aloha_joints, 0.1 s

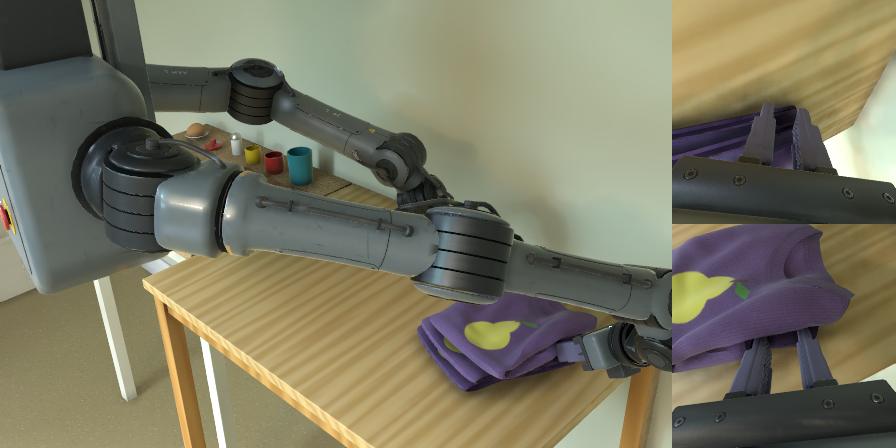R joints 80 46 -116 43 -35 68 -149, 598 -384 51, 11 78 -62, 99 -14 0, 29. L joints 82 -7 -110 55 -37 -9 50, 623 -173 41, 42 -40 -81, 86 -12 50, 22. Torso joints 527. Base. Camera -162 -980 777, 45 76 -47, 85 -53 -5
[1.427, -0.130, -1.917, 0.969, -0.640, -0.163, 0.872, 0.23, 1.390, 0.797, -2.030, 0.751, -0.614, 1.184, -2.601, 0.31, 0.527, 0.000, 0.000, 0.000]

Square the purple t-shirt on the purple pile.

[1.427, -0.130, -1.917, 0.970, -0.639, -0.163, 0.872, 0.23, 1.389, 0.795, -2.031, 0.750, -0.614, 1.185, -2.601, 0.31, 0.527, 0.000, 0.000, 0.000]
